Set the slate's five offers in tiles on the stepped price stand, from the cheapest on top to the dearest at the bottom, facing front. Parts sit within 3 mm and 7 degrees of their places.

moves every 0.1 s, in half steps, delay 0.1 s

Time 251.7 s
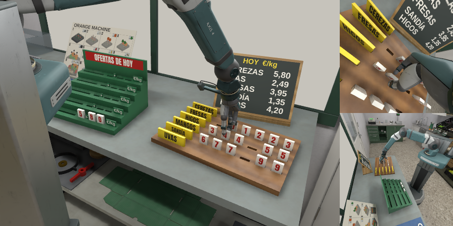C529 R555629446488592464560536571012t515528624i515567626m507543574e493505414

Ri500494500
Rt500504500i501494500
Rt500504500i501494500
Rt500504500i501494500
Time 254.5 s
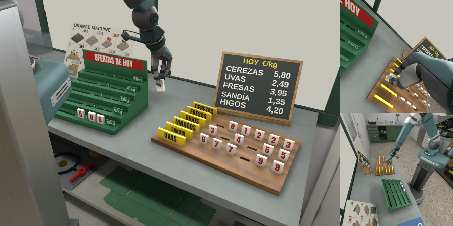C529 R492589465493599485560516579000t515536624i516556626m507544567e454455416

R370496535518494508500
R370504535518492508500
R372510536518492508500
R372520536518490510500
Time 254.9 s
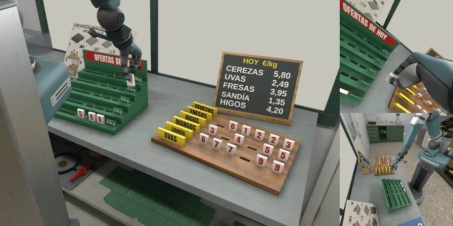C529 R462588473490599500555506583000t515536624i516556626m507544567e440452420

R373530535517490512500
R377544536517490515500
R386558536515490513500
R407574533512492513500
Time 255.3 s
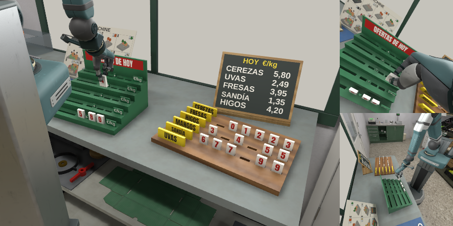C529 R440594480482598510549500587000t515536624i516556626m507544567e433457429

R430582528510494510500
R458572520
R481556512503500503500
R493532504
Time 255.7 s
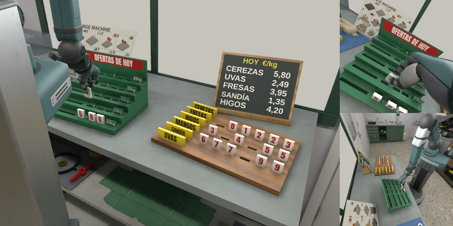C529 R425609486475596515545498589000t515536624i516556626m507544567e427473445

R496512501501500501500
R499502501
hold
R501502501
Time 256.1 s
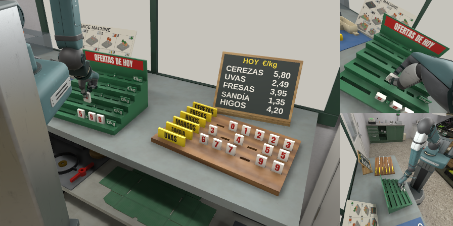C529 R424613486475595516545497589000t515536624i516556626m507544567e427477448

R504512504500506503500
R508522509501510507500
R505522509
R501520504
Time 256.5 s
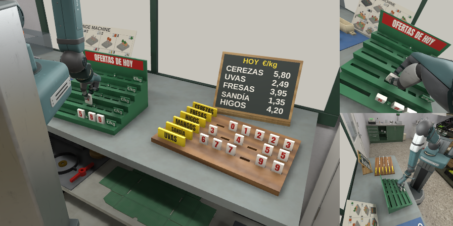C529 R425617488472594517549498587000t515536624i516556626m507544567e428481450

R499516501
R499514501
R500512503503500500500
R500512503508500500500
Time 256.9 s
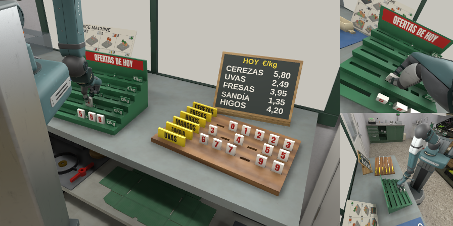C529 R424620488472594518549498587000t515536624i516556626m507544567e428483451

R497510503511498497500
R497508503511498497500
R499506501
R500502500503500500500
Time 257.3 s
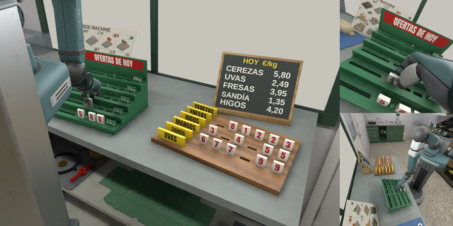C529 R424622489473593524548491587000t515536624i516556626m507544567e428488454

R500500500
hold
Rt500503499i501495498
Rt500501500i500498500
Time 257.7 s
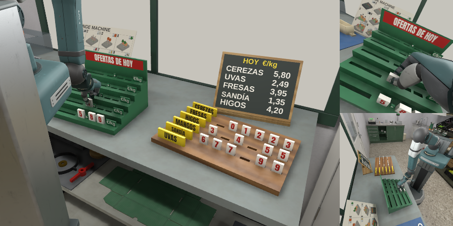C529 R424622489473593525548491587000t515536624i516556626m507544567e428489454

Rt500499500i500501500
Rt500497500i500503500
Rt500495500i499505499
Rt500494500i499508499m500500502
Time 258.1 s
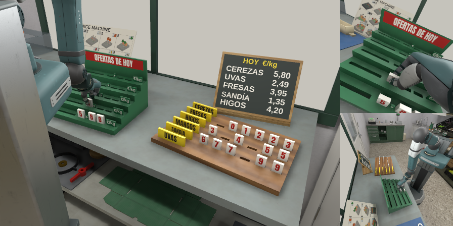C529 R424622489473593525548491587002t515534624i516557626m507544566e428489454

Rt500497500i499505499m500501504
Rt500500501
R500498500t500501500m500501503
R500484500t500501500i500501501
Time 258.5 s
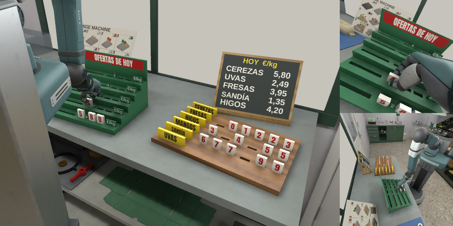C529 R424622489473593525548491587008t515530625i515562625m507544570e428489454

R501468499m499500502
R516462493500500497500
R534466487497504494500t500498500i500501500m500500502
R563470479496508493500
